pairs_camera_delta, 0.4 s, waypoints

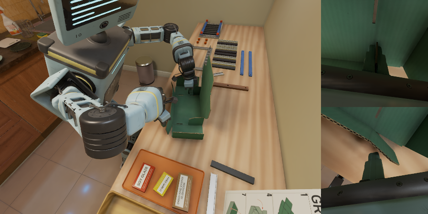R 15 88 772, 20 65 74, 57 53 -62, 0. L 194 -88 943, 26 68 69, 22 -73 64, 2. Base. Camera 677, -7 -66 -75

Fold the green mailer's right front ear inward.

R: position x=+4 y=+12 z=+15 rotation rx=+0.4 ry=+2.1 rz=+2.5 | L: position x=+1 y=+11 z=+16 rotation rx=+0.4 ry=-0.1 rz=+0.9 grip=-2 | base forward=+0 left=+0 turn_left=+0.0
